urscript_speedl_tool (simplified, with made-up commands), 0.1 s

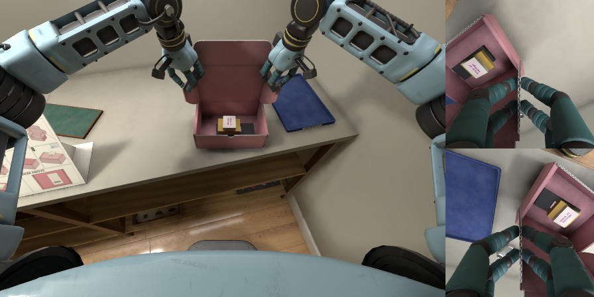R 151 349 449, -9 97 21, -86 3 -51, 0, tips 19 -6 131, 19 8 131, -19 8 131, -19 -6 130. L -99 348 447, 9 98 21, -87 -3 50, 0, tips 19 6 131, 19 -7 131, -19 -7 131, -19 6 130. Base. Head 0 58. Camera 539, 0 85 53, 100 0 0

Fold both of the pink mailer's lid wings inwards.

right: speedl(in_tool([0.020, 0.045, 0.004, -0.02, -0.30, 0.95]), a=5)
right: rq_move(255)
right: set_thumb([0.000, 0.000, 0.000])
right: set_index([0.000, 0.000, 0.000])
right: set_middle([0.000, 0.000, 0.000])
right: set_ring([0.000, 0.000, 0.000])
left: speedl(in_tool([0.021, -0.036, 0.004, -0.01, -0.19, -0.93]), a=5)
left: rq_move(255)
left: set_thumb([0.000, 0.000, 0.000])
left: set_index([0.000, 0.000, 0.000])
left: set_middle([0.000, 0.000, 0.000])
left: set_ring([0.000, 0.000, 0.000])
set_base([0.000, 0.000, 0.00])
set_head([0.00, 0.00])
